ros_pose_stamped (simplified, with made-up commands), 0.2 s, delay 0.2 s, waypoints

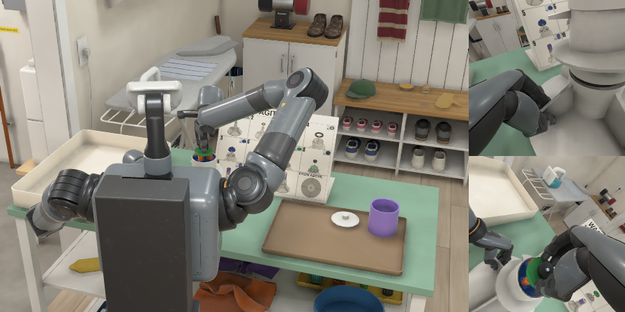R 567 -37 256, -1 -1 -100, 97 23 -1, 33, tips 17 22 123, 26 72 124, 6 72 125, -13 40 67. L 597 39 39, -15 -44 -88, -94 34 0, 0, tips 17 -38 123, 24 -54 124, 6 -54 124, -13 -54 120. Base. Camera -1220 -272 1161, 88 7 -46, 8 -100 1
right_pose: {position: {x: 0.5670, y: -0.0373, z: 0.2563}, orientation: {x: 0.622, y: 0.783, z: -0.008, w: 0.001}}
right_gripper: {position: 0.0330}
right_thumb: {thumb_x: 0.0167, thumb_y: 0.0224, thumb_z: 0.1233}
right_index: {index_x: 0.0258, index_y: 0.0718, index_z: 0.1243}
right_middle: {middle_x: 0.0056, middle_y: 0.0719, middle_z: 0.1246}
right_ring: {ring_x: -0.0131, ring_y: 0.0405, ring_z: 0.0666}
left_pose: {position: {x: 0.5973, y: 0.0386, z: 0.0385}, orientation: {x: 0.557, y: -0.795, z: 0.140, w: 0.196}}
left_gripper: {position: 0.0000}
left_thumb: {thumb_x: 0.0172, thumb_y: -0.0385, thumb_z: 0.1225}
left_index: {index_x: 0.0241, index_y: -0.0542, index_z: 0.1243}
left_middle: {middle_x: 0.0056, middle_y: -0.0543, middle_z: 0.1239}
left_ring: {ring_x: -0.0132, ring_y: -0.0543, ring_z: 0.1197}
base: {forward: 0.0000, left: 0.0000, turn_left: 0.000}

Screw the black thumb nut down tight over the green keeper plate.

right_pose: {position: {x: 0.5697, y: -0.0381, z: 0.2564}, orientation: {x: 0.325, y: 0.946, z: -0.004, w: -0.001}}
right_gripper: {position: 0.0326}
right_thumb: {thumb_x: 0.0168, thumb_y: 0.0230, thumb_z: 0.1234}
right_index: {index_x: 0.0256, index_y: 0.0720, index_z: 0.1252}
right_ring: {ring_x: -0.0132, ring_y: 0.0403, ring_z: 0.0661}
left_pose: {position: {x: 0.5975, y: 0.0386, z: 0.0365}, orientation: {x: 0.554, y: -0.797, z: 0.138, w: 0.197}}
left_thumb: {thumb_x: 0.0235, thumb_y: -0.0764, thumb_z: 0.1006}
left_index: {index_x: 0.0222, index_y: -0.0291, index_z: 0.1105}
left_middle: {middle_x: 0.0056, middle_y: -0.0416, middle_z: 0.1172}
left_ring: {ring_x: -0.0132, ring_y: -0.0502, ring_z: 0.1177}
